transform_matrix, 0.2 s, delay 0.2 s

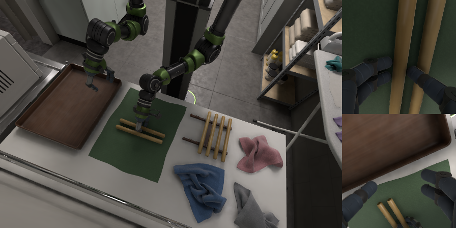R 482 -227 999, 0 0 -100, -94 35 0, 60, tips 0 -39 145, 12 38 147, -12 38 147. L 565 -4 870, 21 0 -98, 98 0 21, 20, tips 0 20 145, 12 -18 146, -12 -18 146. Base. Camera 864 177 1628, -48 -8 -87, -32 94 9
right matrix: -0.345 -0.939 -0.003 0.482 -0.939 0.345 0.001 -0.227 0.001 0.003 -1.000 0.999; gripper: 0.060; thumb: 0.000 -0.039 0.145; index: 0.012 0.038 0.147; middle: -0.012 0.038 0.147
left matrix: 0.001 0.978 0.209 0.565 1.000 0.000 -0.003 -0.004 -0.003 0.209 -0.978 0.870; gripper: 0.020; thumb: 0.000 0.020 0.145; index: 0.012 -0.018 0.146; middle: -0.012 -0.018 0.146
base: 0.000 0.000 0.000

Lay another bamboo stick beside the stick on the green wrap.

right matrix: -0.345 -0.939 -0.003 0.482 -0.939 0.345 0.000 -0.227 0.001 0.003 -1.000 0.999; index: 0.012 0.038 0.146; middle: -0.012 0.038 0.146
left matrix: -0.004 0.978 0.209 0.565 1.000 0.004 -0.002 -0.003 -0.002 0.208 -0.978 0.878; gripper: 0.026; thumb: 0.000 0.021 0.146; index: 0.012 -0.022 0.147; middle: -0.012 -0.022 0.147
